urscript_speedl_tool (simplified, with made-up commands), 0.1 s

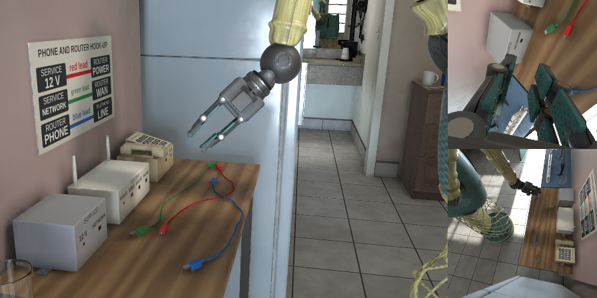R -43 248 950, -72 68 -17, 70 71 -8, 27. Base. Camera 490, 1 28 96, 100 -2 0

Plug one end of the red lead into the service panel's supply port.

speedl(in_tool([0.030, 0.006, 0.060, -0.44, -0.27, -1.39]), a=5)
rq_move(193)
set_base([0.000, 0.000, 0.00])
